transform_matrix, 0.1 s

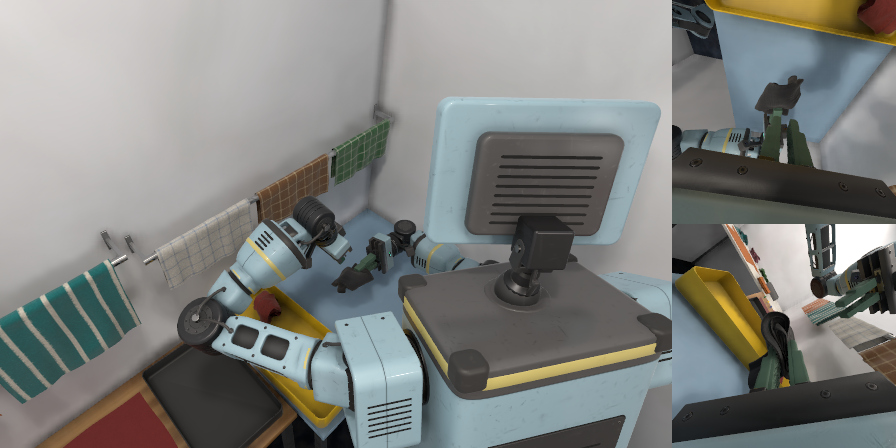R 464 143 169, -55 84 0, 21 14 97, 12. L 431 217 283, 19 -32 -93, 85 53 -1, 10. Base. Camera -264 391 1099, 70 -17 -70, -21 -98 2
right matrix: -0.809 0.214 -0.547 0.464 -0.528 0.144 0.837 0.143 0.258 0.966 -0.003 0.169; gripper: 0.012
left matrix: -0.489 0.850 0.194 0.431 0.787 0.526 -0.323 0.217 -0.377 -0.006 -0.926 0.283; gripper: 0.010
base: 0.000 0.000 0.000

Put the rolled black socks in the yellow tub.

right matrix: -0.810 0.214 -0.546 0.464 -0.527 0.144 0.838 0.143 0.258 0.966 -0.004 0.170; gripper: 0.009
left matrix: -0.489 0.851 0.193 0.432 0.786 0.526 -0.324 0.211 -0.377 -0.006 -0.926 0.266; gripper: 0.050
